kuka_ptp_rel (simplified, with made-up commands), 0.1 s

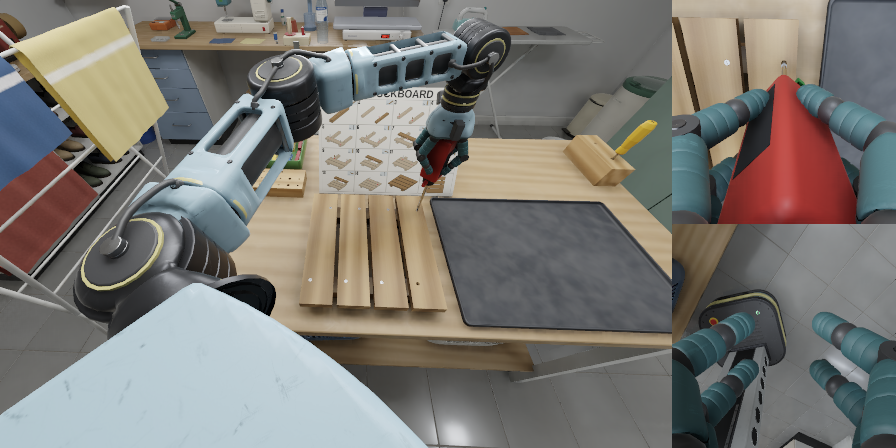R joints 85 80 -80 123 -88 94 -36, 387 -319 151, 0 1 -100, -20 -98 -1, 36, tips 19 -26 131, 19 26 131, -19 26 131, -19 -26 131. L joints 99 32 -91 66 -84 96 -13, 580 206 205, 1 -1 -100, 68 -74 1, 15, tips 22 15 128, 19 -16 129, -19 -15 129, -19 18 130. Torso joints 739. Base. Head 44 52. Camera 103 50 554, 45 44 -78, 70 -71 0

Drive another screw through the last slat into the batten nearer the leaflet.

R: GRIP(35.9)
L: PTP_REL {A1 -0.06, A2 -0.07, A3 -0.02, A4 -0.06, A5 -0.02, A6 -0.06, A7 0.00}
L: GRIP(0.5)
